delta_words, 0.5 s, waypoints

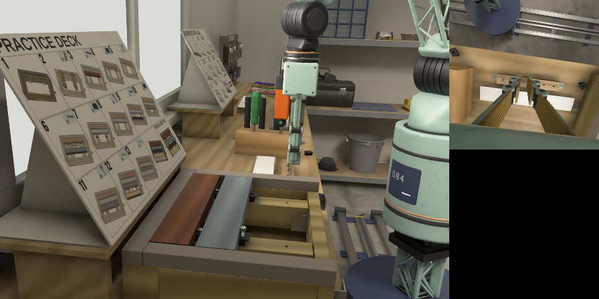R 191 321 1072, 0 100 0, -14 0 -99, 17. Base. Camera 388, 1 28 96, 100 -3 0

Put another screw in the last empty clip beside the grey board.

R left 1 down 21 away 1 B500500500
